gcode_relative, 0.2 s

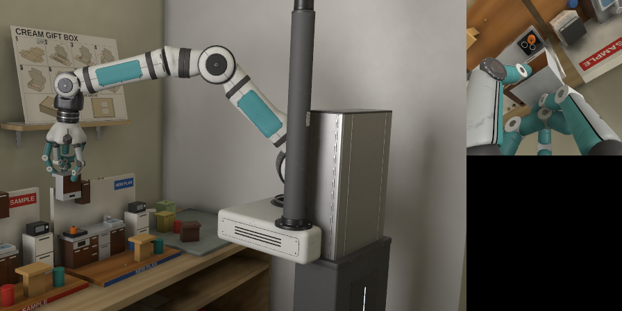R 568 423 279, 12 1 -99, 98 13 12, 44, tips 0 -40 147, -13 4 121, 14 21 147, -14 21 147, 20 7 93. Base. Camera -687 1110 534, 66 -74 -14, -74 -67 3

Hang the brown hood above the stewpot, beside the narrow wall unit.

G91 G1 X1.3 Y-0.5 Z-12.4 A-0.2 B0.1 C0.8 S29.2
